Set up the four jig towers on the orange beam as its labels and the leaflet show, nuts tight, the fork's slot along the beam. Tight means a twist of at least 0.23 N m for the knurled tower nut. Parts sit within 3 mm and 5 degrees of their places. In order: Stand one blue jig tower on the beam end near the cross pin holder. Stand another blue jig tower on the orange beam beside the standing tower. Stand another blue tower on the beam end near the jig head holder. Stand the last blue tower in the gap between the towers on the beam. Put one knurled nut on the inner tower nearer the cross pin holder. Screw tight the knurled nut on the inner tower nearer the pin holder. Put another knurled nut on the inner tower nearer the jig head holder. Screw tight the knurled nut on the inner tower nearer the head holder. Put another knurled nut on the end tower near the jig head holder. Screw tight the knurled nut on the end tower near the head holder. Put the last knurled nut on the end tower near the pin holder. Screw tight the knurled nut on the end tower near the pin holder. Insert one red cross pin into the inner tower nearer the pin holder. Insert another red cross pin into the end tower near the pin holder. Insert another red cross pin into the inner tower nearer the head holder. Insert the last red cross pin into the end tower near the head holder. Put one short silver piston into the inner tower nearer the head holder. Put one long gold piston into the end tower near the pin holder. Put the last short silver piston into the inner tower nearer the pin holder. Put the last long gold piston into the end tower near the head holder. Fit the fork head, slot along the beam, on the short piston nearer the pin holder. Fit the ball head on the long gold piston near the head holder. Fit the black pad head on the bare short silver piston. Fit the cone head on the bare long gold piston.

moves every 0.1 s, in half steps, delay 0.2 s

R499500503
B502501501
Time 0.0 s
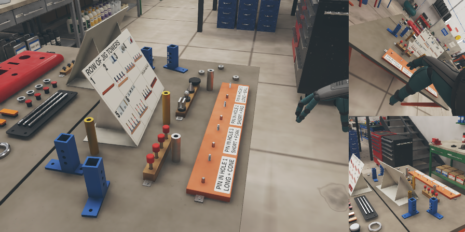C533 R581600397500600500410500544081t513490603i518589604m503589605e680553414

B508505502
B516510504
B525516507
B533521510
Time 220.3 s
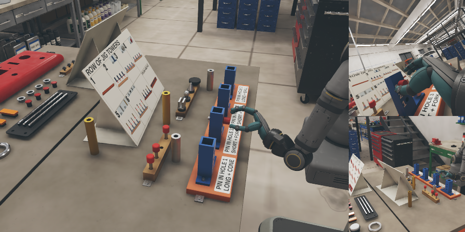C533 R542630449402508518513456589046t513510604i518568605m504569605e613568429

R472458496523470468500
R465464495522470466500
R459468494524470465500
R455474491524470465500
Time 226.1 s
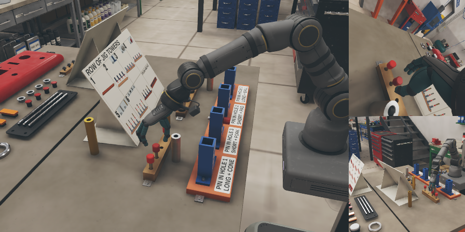C533 R482639429500600500403500476038t513514604i518564605m504565605e580566453

Rt500509500i500495500
Rt500502500i500494500m500495500
Ri500497499m500499499
Rt501508497i499492497m500497498
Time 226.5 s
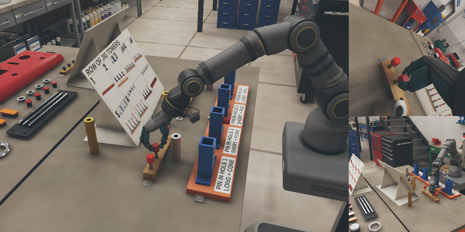C533 R483642429500600500403500476018t513524605i518554606m504554605e579566453

Rt502517494i499489496m500496498
R501498502t501514496i499493498m500497499
R501488502i500492497m500497499
R501472502i500491497m500496499
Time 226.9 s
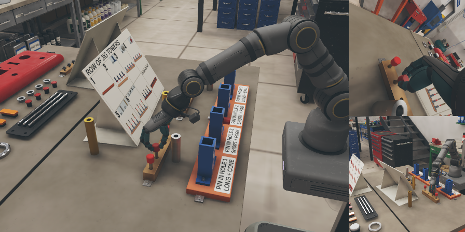C533 R483643429500600500403500476015t513525604i517552605m503553605e579566453

R501448502
R501432502
R501444502
hold
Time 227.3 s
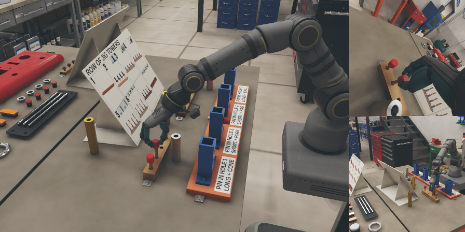C533 R483636429500600500403500476015t513525604i518552605m503553605e581565453

hold
hold
hold
R508474498509488495500
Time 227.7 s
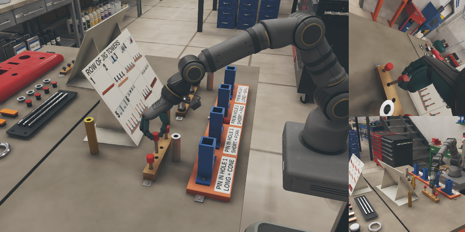C533 R483632429500600500403500476015t513525604i518552605m503553605e582564453

R517450493518478487500
R523434488527470482500
R527436486529466478500
R527446486529466478500t502514495i499490497m501495498
R529456485529464478500t502516495i499489497
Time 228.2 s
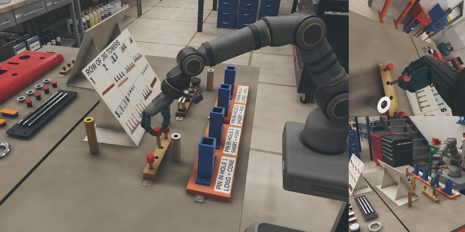C533 R485625428506599510407509465015t513525604i518552605m503553605e582564452

R530468487529464478500t502514496i499491497
R530478487529464478500t502516495i499489496
R530484487530466480500t501512496i499492497m500496498
R530488487530466480500t501513496i499491497
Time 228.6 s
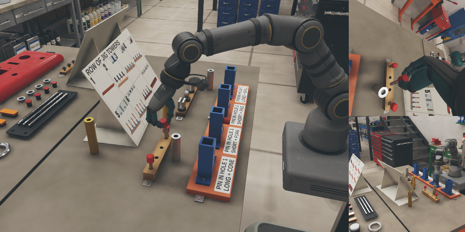C533 R490618426514595529418527450015t513525604i518552605m504553605e579567449

R530490487530466480500t501512497i499492498m500496499
R530494487529466478500
R530494487529466478500i500492497
R531496486529464478500
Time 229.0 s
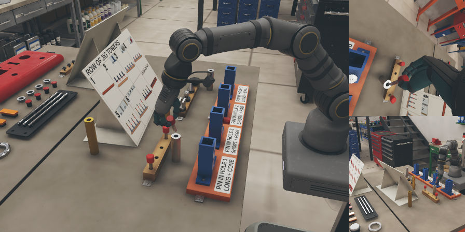C533 R495616425517586547433545442016t513525604i518552605m504553605e576570445

R531496486529464478500
R530496487530466480500
R531496489530466480500
R531496489530466480500
